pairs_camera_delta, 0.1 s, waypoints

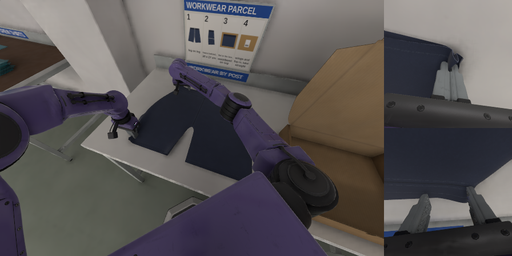R -53 -260 819, 6 10 99, -99 -9 7, 62. L -282 33 625, -1 58 81, -96 -24 16, 4. Base. Head -26 54. Camera 542, 0 -58 -81

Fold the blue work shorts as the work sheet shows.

R: position x=+1 y=+7 z=+8 rotation rx=-0.2 ry=-0.1 rz=+0.0 | L: position x=+2 y=+3 z=+3 rotation rx=-0.5 ry=+0.3 rz=+0.0 grip=-4 | base forward=+0 left=+0 turn_left=+0.0 | head pan=+0.8 tilt=-0.1
